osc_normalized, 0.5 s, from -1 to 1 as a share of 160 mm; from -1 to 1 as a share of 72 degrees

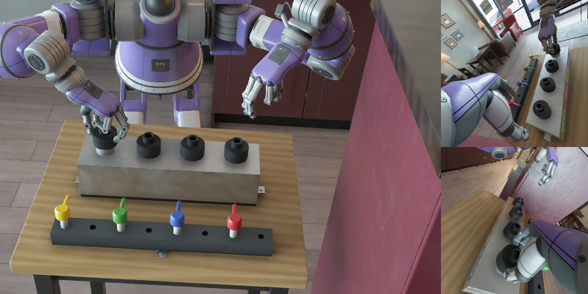R 485 -133 973, 0 -1 -100, 30 96 -1, 47, tips 15 16 124, 24 78 125, 6 77 125, -11 43 56. L 528 212 1077, 0 0 -100, -63 78 0, 71, tips 16 -3 125, 23 -90 126, 7 -90 126, -10 -40 66. Base. Camera 1550 -22 1789, -77 11 -63, 10 99 5

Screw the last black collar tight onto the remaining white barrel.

[0.002, -0.004, -0.062, 0.000, 0.001, -0.465, 0.34, -0.003, 0.006, -0.005, 0.000, 0.000, 0.000, 0.000, 0.000, 0.000, 0.000, 0.000, 0.000, 0.000, 0.000, 0.000, 0.000, 0.000, 0.000, -0.49, 0.000, 0.000, 0.000, 0.000, 0.000, 0.000, 0.000, 0.000, 0.000, 0.000, 0.000, 0.000, 0.000, 0.000, 0.000]
